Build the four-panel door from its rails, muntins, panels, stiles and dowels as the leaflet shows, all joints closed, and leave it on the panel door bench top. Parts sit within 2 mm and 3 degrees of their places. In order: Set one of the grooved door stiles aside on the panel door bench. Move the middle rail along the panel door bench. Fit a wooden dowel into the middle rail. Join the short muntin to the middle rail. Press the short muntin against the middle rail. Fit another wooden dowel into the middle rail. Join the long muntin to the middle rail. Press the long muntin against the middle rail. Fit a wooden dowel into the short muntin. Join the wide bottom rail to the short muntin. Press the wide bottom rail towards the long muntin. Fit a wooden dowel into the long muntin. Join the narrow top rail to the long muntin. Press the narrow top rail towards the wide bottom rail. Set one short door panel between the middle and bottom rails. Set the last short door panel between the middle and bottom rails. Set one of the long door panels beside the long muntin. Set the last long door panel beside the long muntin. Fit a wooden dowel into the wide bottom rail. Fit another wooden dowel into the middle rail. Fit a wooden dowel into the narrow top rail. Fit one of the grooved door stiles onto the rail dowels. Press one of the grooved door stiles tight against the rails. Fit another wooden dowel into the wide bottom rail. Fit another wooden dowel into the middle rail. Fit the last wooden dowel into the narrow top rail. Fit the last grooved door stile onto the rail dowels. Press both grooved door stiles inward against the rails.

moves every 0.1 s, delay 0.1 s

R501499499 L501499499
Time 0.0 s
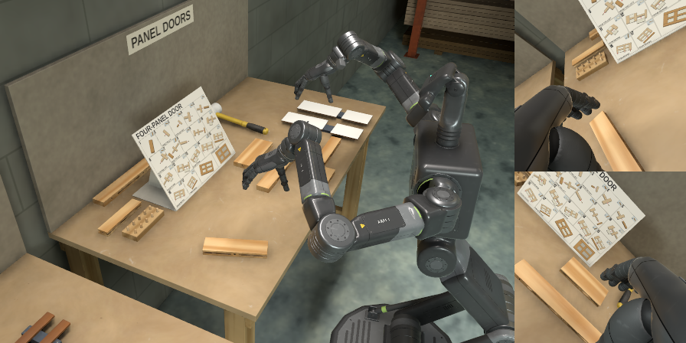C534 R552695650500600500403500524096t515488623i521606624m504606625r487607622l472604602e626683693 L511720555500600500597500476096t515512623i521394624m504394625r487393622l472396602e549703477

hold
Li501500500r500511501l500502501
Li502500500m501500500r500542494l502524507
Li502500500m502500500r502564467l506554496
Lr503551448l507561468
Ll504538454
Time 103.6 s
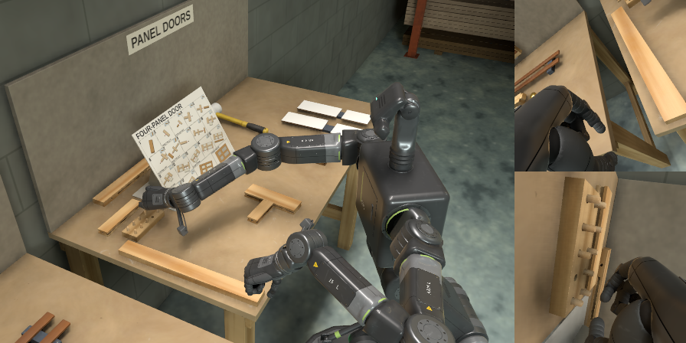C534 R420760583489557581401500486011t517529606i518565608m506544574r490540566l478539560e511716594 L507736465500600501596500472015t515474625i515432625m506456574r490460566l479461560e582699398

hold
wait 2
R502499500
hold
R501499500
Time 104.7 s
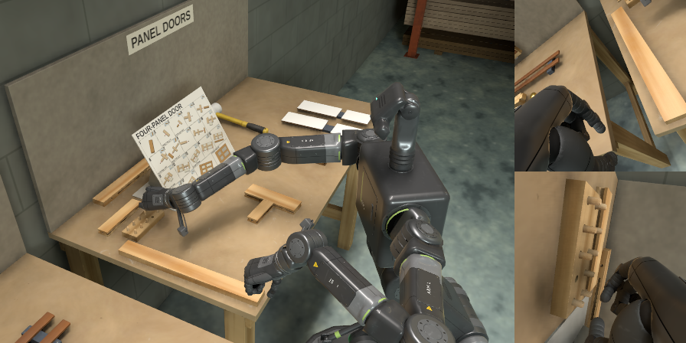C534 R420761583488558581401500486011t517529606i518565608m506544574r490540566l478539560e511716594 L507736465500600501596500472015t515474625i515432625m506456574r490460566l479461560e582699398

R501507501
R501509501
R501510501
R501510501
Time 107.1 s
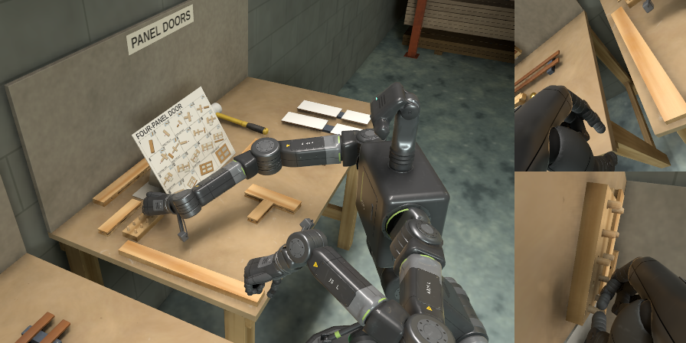C534 R420765583488557581401500486000t518536606i519554608m506544570r490540562l479539556e512719593 L507736465500600501596500472015t515474625i515432625m506456574r490460566l479461560e582699398

R501479501m500500497r500500497l500500498
R501478501m500500497
R501480500e499487502
R501485501m500500497r500501499l500501499
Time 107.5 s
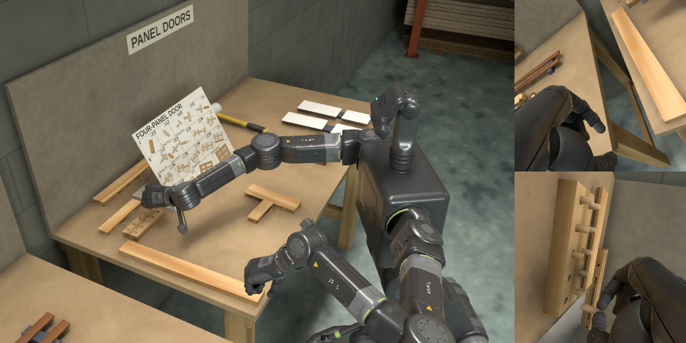C534 R420757583488557581401500486000t518536606i519554608m507544566r490540559l479540553e511714595 L507736465500600501596500472015t515474625i515432625m506456574r490460566l479461560e582699398

hold
hold
Rm500501500r499501499l500501499
hold
R503499500
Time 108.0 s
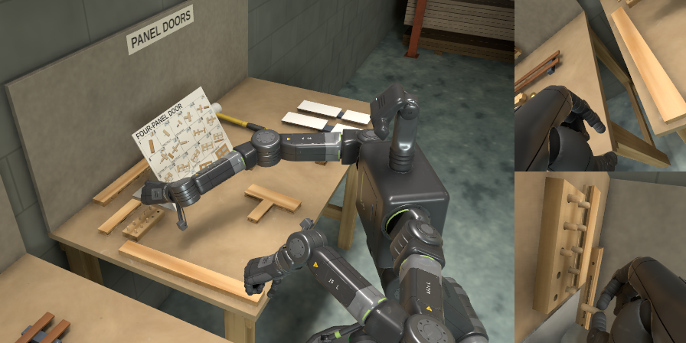C534 R420755583488557581401500486000t518536606i519554608m507545564r490542558l478541552e511713595 L507736465500600501596500473015t515474625i515432625m506456574r490460566l479461560e582699398

R512498501
R522497502
R533496504
R540496504
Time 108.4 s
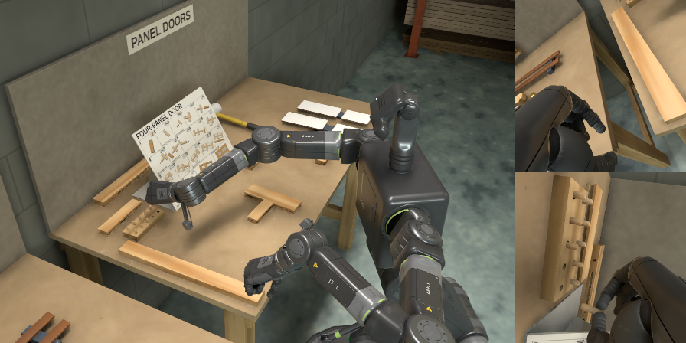C534 R425754583488557581401500485000t518536606i519554608m507545565r490542557l478541552e511712600 L507736465500600501596500472015t515474625i515432625m506456574r490460566l479461560e582699398

R538496504
R529497502e505495518
R517498501
hold
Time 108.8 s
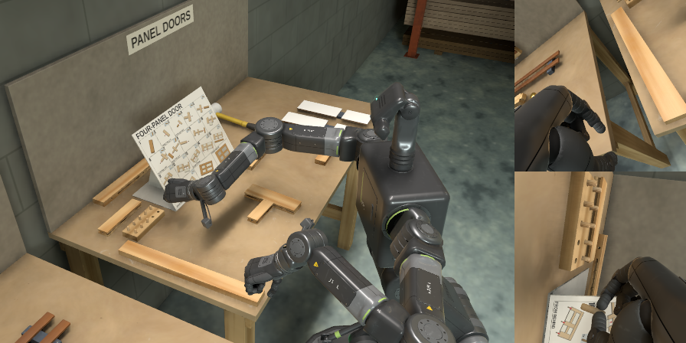C534 R439753584488557581401500485000t518536606i519554608m507545565r490542557l478541552e514711612 L507736465500600501596500472015t515474625i515432625m506456574r490460566l479461560e582699398

hold
hold
hold
B498498500
B491493500
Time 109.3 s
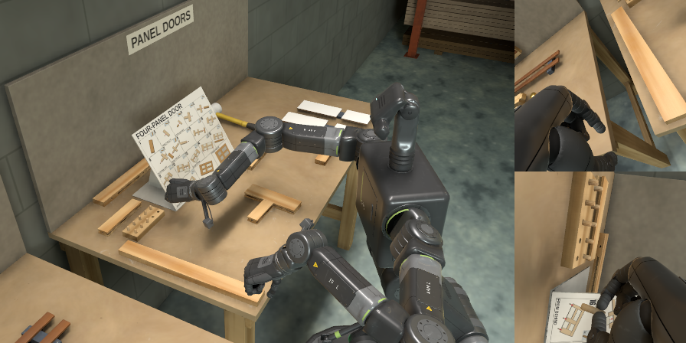C534 R439753584488557581401500486000t518536606i519554608m507545565r490542557l478541552e514710612 L507736465500600501596500472015t515474625i515432625m506456574r490460566l479461560e582699398

B480486500
B470478500
B461471500
B453465500
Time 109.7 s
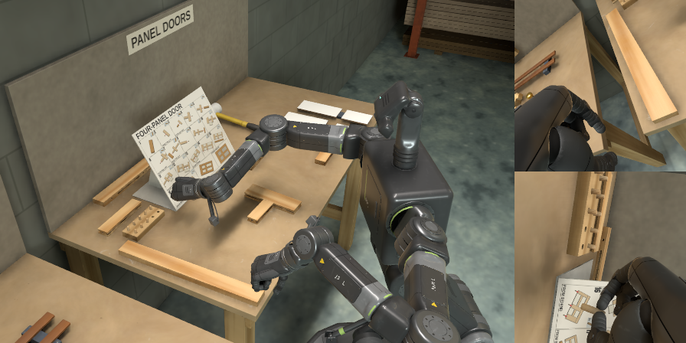C534 R447753591489557581401500486000t518536606i519554608m507545565r490542557l478541552e525710622 L516736472501600501596500472015t515474625i515432625m506456574r490460566l479461560e592699408

B449462500
R500500500 B446459501
B446460501
B448461500
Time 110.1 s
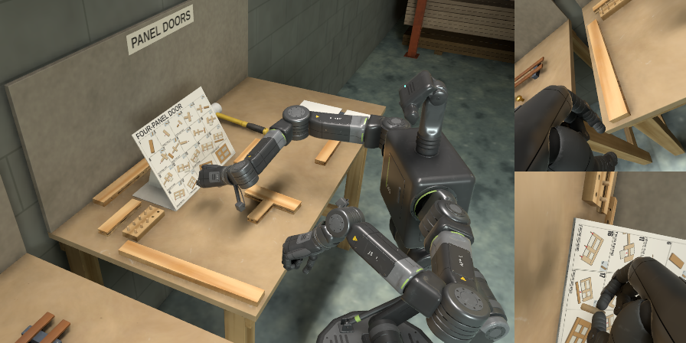C534 R465753607488557581401500486000t518536606i519554608m507545565r490542557l478541552e540710635 L533736488500600501596500473015t515474625i515432625m506456574r490460566l479461560e608699421

B453465500
B459469500
B467476500
B476482500
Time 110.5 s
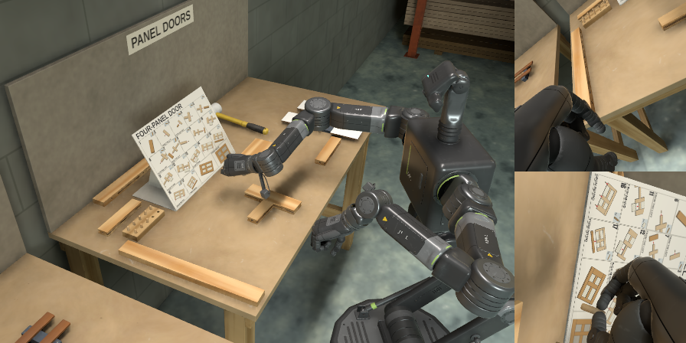C534 R484753623488557581401500486000t518536606i519554608m507545565r490542557l478541552e558710650 L553736504500600501596500473015t515474625i515432625m506456574r490460566l479461560e626699437

B487490500
hold
hold
hold
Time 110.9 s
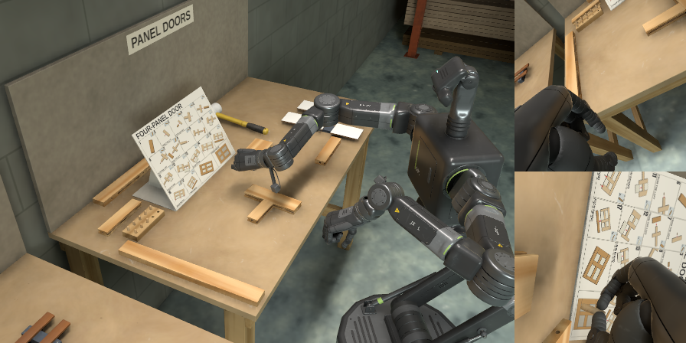C534 R491753629488557581401500486000t518536606i519554608m507545565r490542557l478541552e565710656 L559736510500600501596500473015t515474625i515432625m506456574r490460566l479461560e633699443

hold
hold
hold
hold
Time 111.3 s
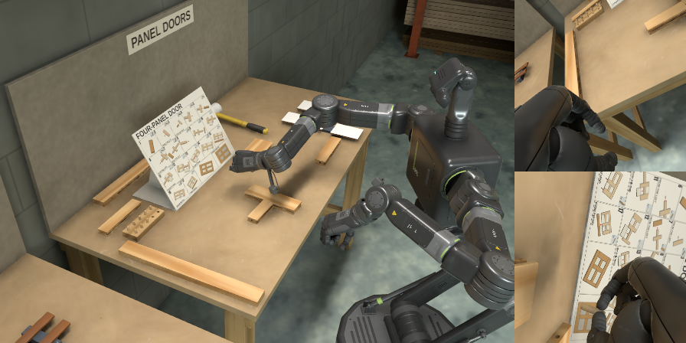C534 R490753628488557581401500486000t518536606i519554608m507545565r490542557l478541552e565710656 L558736509501600501596500473015t515474625i515432625m506456574r490460566l479461560e632699442

hold
hold
hold
R505499501496502501500 L494502509501501500500t500497500i500502500
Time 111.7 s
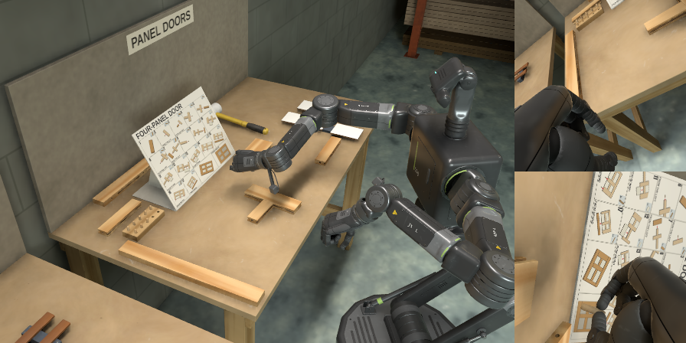C534 R490753628488557581401500486000t518536606i519554608m507545565r490542557l478541552e565710656 L558736509500600501596500473015t515474625i515432625m506456574r490460566l479461560e632699442

R508499501492503502500 L485505518502502499500t500495500i500504500
R511500500487505503500 L475509528503503498500t500495500i500504500
R514501499484506503500 L469511533504504498500t500495500i500504500
R516500499482507504500 L466513537505504499500t500499500i500501500
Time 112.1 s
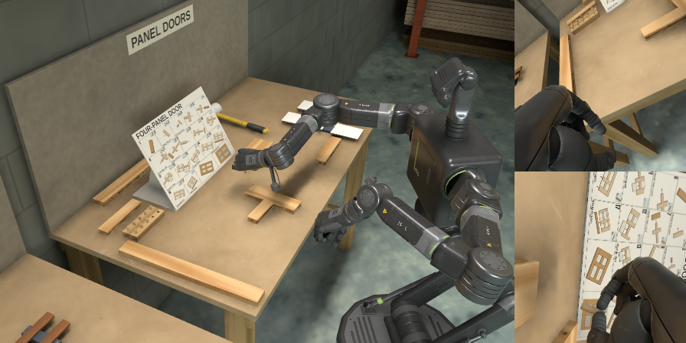C534 R492754628490565576401497490000t518536606i519554608m507545565r490542557l478541552e565711659 L552738515502600504595499470009t515470625i515436625m506456574r490460566l479461560e624698445

R517499499482507504500 L465513538505504499500t500493498i501507498m500500499r500500499l500500499
R517498499482508504500 L465513538505504499500t500499500i500502500m500501500r499500500l501500500e459500525
R517498499482508504500 L464513538505505498500t500496499i500504499r500500499
R517498499482507504500 L464513538505505499500t501491498i501508498m500500497r500500498l500500498
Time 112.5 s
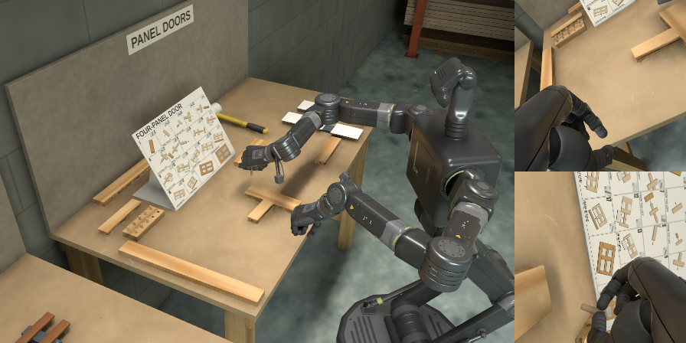C534 R499755626493581558400490501000t518536606i519554608m507545565r490542557l478541552e568713666 L538744530505599510593498464001t515465624i516441624m506456574r490460566l479461559e607698454

R517498499482507504500e510504518 L464513539505504499500t500502501i500499501m500499500r500500501l500501500
R517498499481507504500e511504518 L464513538505504499500t500499500i500500501r500500501l500501500
R517498499481507504500 L465513538505504499500t499506502i499495502l500500501
R517498499482507503500 L464513537505504499500m500500501
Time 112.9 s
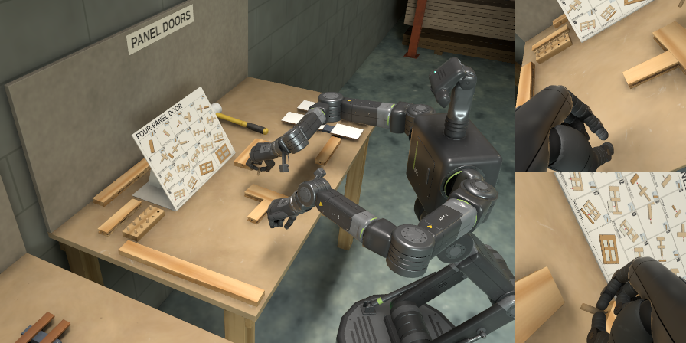C534 R505755625493593535402487514000t518536606i519554608m507545565r490542557l478541552e573715674 L522750545509598516591498458000t516463624i516442625m507456573r490460566l479462559e591701467

R517498499482508503500 L464513537505504499500
R517499499482508504500 L464513537505504499500t500502500
R517499499482507504500 L466513535505504499500
R518500498482507504500 L472515529504503499500
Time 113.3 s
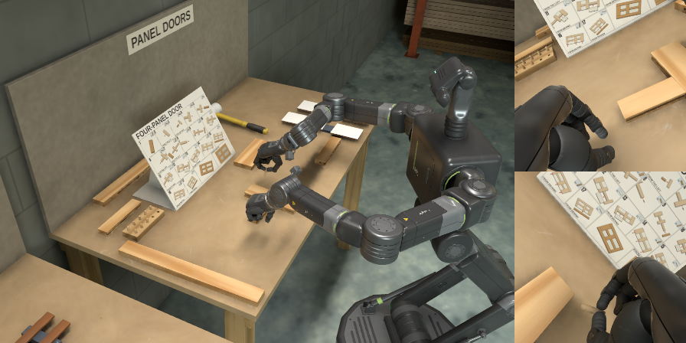C534 R513755624490599508405488530000t518536606i519554608m507545565r490542557l478541552e580720683 L506757562514596523588499452003t515466625i516440626m507456574r490460566l478461559e577709488

R518502498482507504500 L479518521503502499500e488515535
R518505498482507504500e519508518 L488519511502501500500e494512521
R518507498482507504500e520507518 L495518504
R518511497482507504500 L499515500501500501500
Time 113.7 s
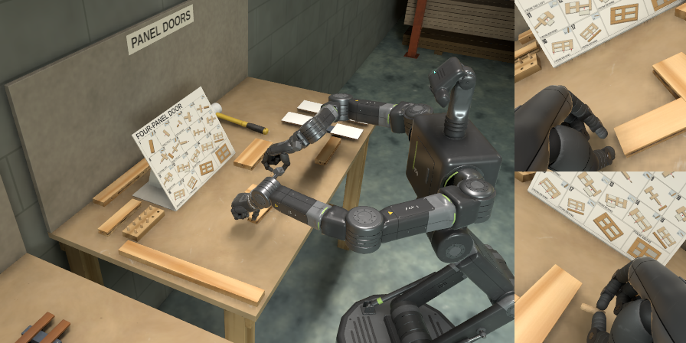C534 R519756623485598487409491540000t518536606i519554608m507545565r490542557l478541552e585723689 L498764570517595526586499449004t515467625i516440626m507456574r490460566l478461559e573714498

R517515497483507503500 L501513499
R513518497485506503500
R510520496488504502500
R505523494493502501500 L501499499
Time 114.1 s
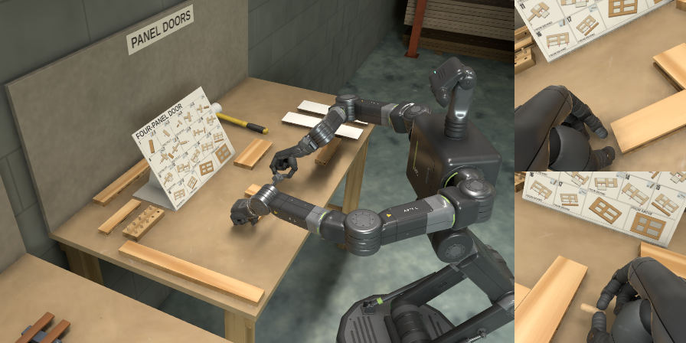C534 R525763621477590464414499551000t518536606i519554608m507545565r490542557l478541552e595728696 L498769571516595527586500449004t515467625i516440626m507456574r490460566l478461559e573717499

R501525494497501501500
R498522494
R499516496
R500508497
